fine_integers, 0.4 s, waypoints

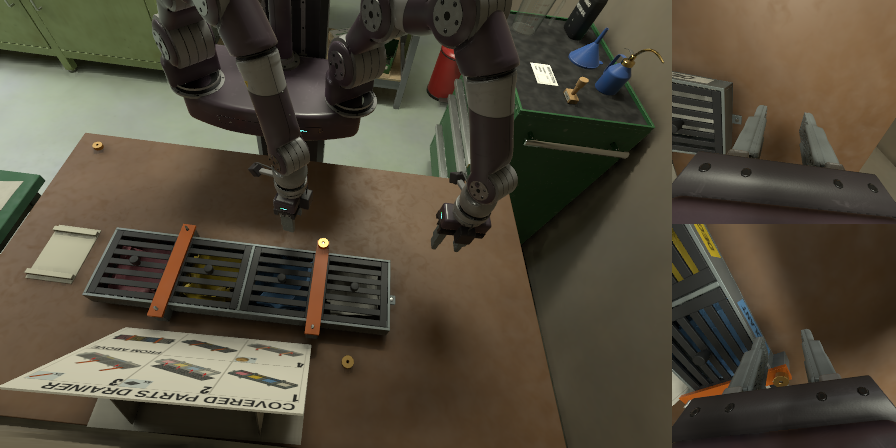R 323 80 103, 1 0 -100, -98 20 -1, 43. L 370 445 146, 0 0 -100, 0 100 0, 42. Base. Camera 770 166 812, -53 3 -85, -8 99 8
32321,8023,10341,-19861,24222,-41,4255,37016,44464,14584,-78,-31403,25,4210,0,0,0

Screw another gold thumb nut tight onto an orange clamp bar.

31601,5336,9349,-12118,28912,-81,4255,37018,44479,14584,-76,-31405,-2,4210,3,5,-1
